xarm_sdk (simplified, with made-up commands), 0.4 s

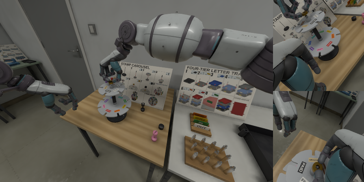R 608 327 252, -19 -7 -98, 2 100 -8, 9, tips 24 36 134, 27 75 135, 9 55 79. L 419 462 169, -3 -6 -100, -91 41 0, 14, tips 22 -34 153, 23 -82 155, 9 -54 93. Base. Head 22 35. Camera 256 33 498, 76 31 -57, 38 -92 0
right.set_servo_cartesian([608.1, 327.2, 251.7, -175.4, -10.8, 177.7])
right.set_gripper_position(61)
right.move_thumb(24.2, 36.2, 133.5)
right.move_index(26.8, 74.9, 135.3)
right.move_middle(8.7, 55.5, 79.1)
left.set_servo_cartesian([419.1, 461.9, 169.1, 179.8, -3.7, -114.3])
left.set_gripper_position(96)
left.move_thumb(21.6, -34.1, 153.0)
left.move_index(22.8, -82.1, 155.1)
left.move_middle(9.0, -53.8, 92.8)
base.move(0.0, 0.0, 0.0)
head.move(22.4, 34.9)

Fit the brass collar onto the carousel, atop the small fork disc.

right.set_servo_cartesian([607.8, 327.6, 242.7, -175.5, -10.8, 177.7])
right.set_gripper_position(0)
right.move_thumb(25.2, 44.4, 130.2)
right.move_index(28.4, 66.2, 130.7)
right.move_middle(8.7, 55.5, 79.0)
left.set_servo_cartesian([418.9, 462.1, 169.2, 179.8, -3.7, -114.3])
left.set_gripper_position(100)
left.move_thumb(21.7, -33.8, 153.1)
left.move_index(22.6, -82.0, 155.0)
left.move_middle(8.9, -53.8, 92.9)
